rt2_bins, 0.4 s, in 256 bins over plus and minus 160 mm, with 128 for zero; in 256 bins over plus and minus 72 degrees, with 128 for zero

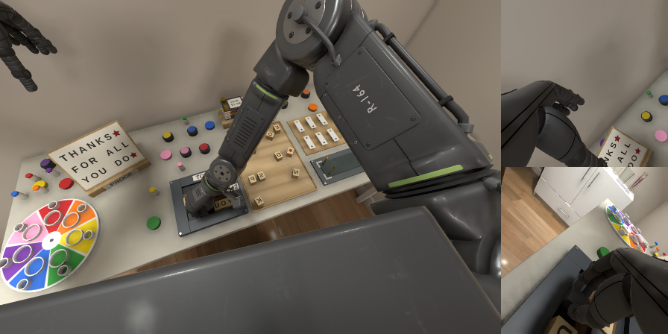R 302 88 32, -1 3 -100, -19 98 3, 16, tips 13 25 104, 20 53 106, 5 52 105, -8 36 47, -18 35 43. L 482 260 393, 0 0 -100, -100 0 0, 81, tips 13 10 103, 18 -89 104, 3 -90 105, -11 -90 102, -24 -88 86. Base. Head -13 61. Camera 117 -12 589, 47 -11 -88, -22 -98 0

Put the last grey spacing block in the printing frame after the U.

0 128 128 128 128 128 128 205 127 118 131 129 133 130 128 134 130 128 128 128 128 128 128 128 128 128 128 128 128 0 128 128 128 128 128 128 128 128 128 128 128 128 128 128 128 128 128 128 128 128
